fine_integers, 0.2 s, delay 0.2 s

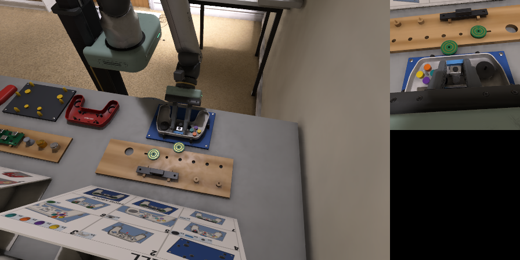R 358 -361 39, 1 -82 -57, -100 -1 0, 29. Base. Camera 489 -742 615, -11 54 -83, 98 20 0
35794,-36117,3875,16496,-16394,8610,2898,0,0,0

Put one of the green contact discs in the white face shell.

35879,-36226,4471,16492,-16404,8610,3401,5,-1,0
